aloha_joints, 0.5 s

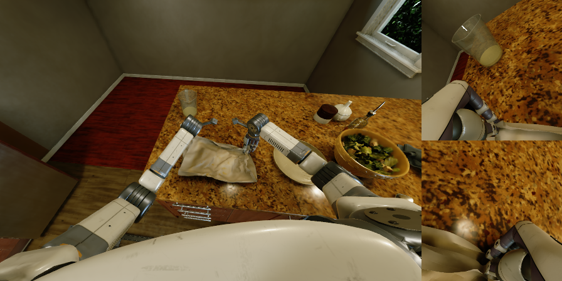R joints 31 38 -41 88 40 -86 64, 520 -266 935, -38 27 -88, 73 -49 -47, 0, tips 14 41 126, 20 50 125, 4 48 126, -12 47 122, -28 49 109. L joints 34 -1 -41 78 -8 -80 50, 622 7 995, 3 1 -100, -98 -17 -3, 0, tips 10 -41 125, 17 -48 124, 6 -45 62, -10 -43 56, -22 -42 51. Torso joints 895. Base. Head -9 53. Camera 122 -11 1598, 59 -10 -80, -16 -99 0
[0.595, -0.018, -0.715, 1.367, -0.146, -1.398, 0.880, 0.00, 0.010, -0.041, 0.125, 0.017, -0.048, 0.124, 0.006, -0.045, 0.062, -0.010, -0.043, 0.056, -0.022, -0.042, 0.051, 0.538, 0.666, -0.719, 1.531, 0.691, -1.502, 1.118, 0.00, 0.014, 0.041, 0.126, 0.020, 0.050, 0.125, 0.004, 0.048, 0.126, -0.012, 0.047, 0.122, -0.028, 0.049, 0.109, 0.895, 0.000, 0.000, 0.000, -0.159, 0.926]

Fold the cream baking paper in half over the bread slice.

[0.580, -0.020, -0.683, 1.379, -0.109, -1.456, 0.871, 0.00, 0.016, -0.059, 0.119, 0.019, -0.036, 0.120, 0.006, -0.045, 0.063, -0.010, -0.042, 0.056, -0.021, -0.041, 0.051, 0.536, 0.664, -0.723, 1.519, 0.689, -1.499, 1.114, 0.00, 0.016, 0.064, 0.117, 0.020, 0.038, 0.121, 0.005, 0.042, 0.122, -0.012, 0.048, 0.122, -0.028, 0.049, 0.109, 0.894, 0.000, 0.000, 0.000, -0.161, 0.926]
